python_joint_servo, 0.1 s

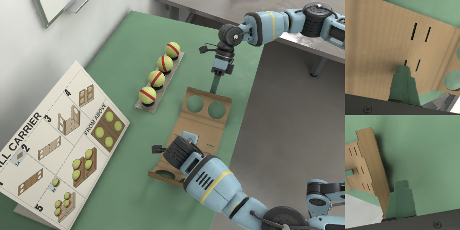R joints 112 44 -85 75 -67 64 29, 631 -209 58, 11 58 -81, -6 -81 -58, 0. L joints 107 13 -77 48 -76 73 23, 661 39 22, -4 -56 -83, -8 -83 56, 0. Torso joints 352. Base. Camera 581 549 904, 16 -58 -80, -97 -26 -1
right.servo_j([1.958, 0.768, -1.490, 1.314, -1.162, 1.125, 0.506])
right.gripper.move(0.000)
left.servo_j([1.874, 0.229, -1.340, 0.831, -1.321, 1.272, 0.398])
left.gripper.move(0.000)
torso.move(0.352)
base.move(0.000, 0.000, 0.000)

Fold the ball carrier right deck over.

right.servo_j([1.919, 0.738, -1.460, 1.225, -1.090, 1.155, 0.431])
left.servo_j([1.863, 0.221, -1.339, 0.814, -1.321, 1.263, 0.387])
